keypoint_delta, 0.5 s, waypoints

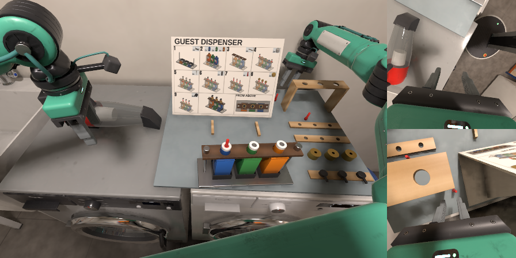R 406 476 666, -24 96 -17, -97 -22 12, 28. L -233 317 270, 0 100 0, 22 0 -97, 54. Base. Camera 568, 0 76 65, 100 0 0

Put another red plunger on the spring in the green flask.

R467541487519501499518508498 L499500500 B500500500
